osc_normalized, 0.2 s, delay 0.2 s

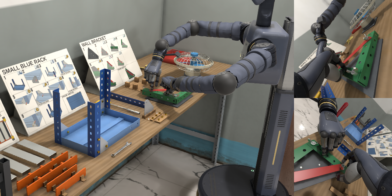R 565 33 869, 1 3 -100, 32 95 3, 27, tips 16 16 125, 16 73 125, 6 43 74, -10 40 66, -21 39 60. L 496 77 856, 33 -40 -85, -23 85 -48, 0, tips 9 -44 120, 19 -48 125, 7 -45 61, -10 -42 55, -22 -42 50. Base. Camera 465 2002 1638, 6 -92 -39, -99 -9 5

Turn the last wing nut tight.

[-0.057, -0.121, -0.002, 0.003, -0.001, 0.029, 0.36, 0.000, 0.000, 0.000, 0.000, 0.000, 0.000, 0.000, 0.000, 0.000, 0.000, 0.000, 0.000, 0.000, 0.000, 0.000, 0.000, 0.000, 0.000, 0.000, 0.000, 0.000, 1.00, 0.020, -0.132, -0.059, 0.022, 0.137, -0.080, 0.000, -0.001, 0.007, 0.000, 0.000, 0.000, 0.000, 0.000, 0.000, 0.000, 0.000, 0.000]
